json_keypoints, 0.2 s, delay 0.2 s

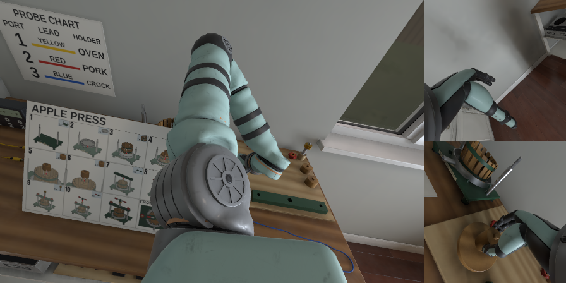R -36 -527 875, 2 -7 -100, 34 -94 7, 33, tips 13 16 104, 18 61 105, 3 61 105. L 395 396 1073, 0 0 -100, -100 0 0, 81, tips 13 10 103, 18 -89 104, 3 -89 105. Base. Head -85 38. Camera 84 -87 1344, -3 -78 -62, -98 -9 16
{"right": {"points": [-38.5, -519.4, 994.8, -44.7, -502.6, 873.2, -26.5, -552.4, 877.1], "thumb": [12.7, 15.7, 104.4], "index": [18.0, 61.5, 105.3], "middle": [3.5, 61.4, 105.1]}, "left": {"points": [395.2, 396.0, 1192.9, 344.6, 395.9, 1073.0, 445.2, 395.9, 1072.7], "thumb": [12.7, 10.3, 103.3], "index": [17.8, -89.0, 104.3], "middle": [3.5, -89.5, 105.3]}, "base": [0.0, 0.0, 0.000], "head": [-1.483, 0.663]}

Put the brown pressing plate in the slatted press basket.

{"right": {"points": [-6.3, -535.1, 1079.1, -11.1, -525.4, 958.1, 4.3, -560.3, 960.7], "thumb": [13.8, 33.7, 100.3], "index": [17.2, 49.0, 102.4], "middle": [4.1, 54.1, 103.0]}, "left": {"points": [396.1, 396.7, 1192.3, 345.3, 396.6, 1072.5, 445.9, 396.5, 1072.1]}, "base": [-0.1, 0.0, 0.000], "head": [-1.482, 0.663]}
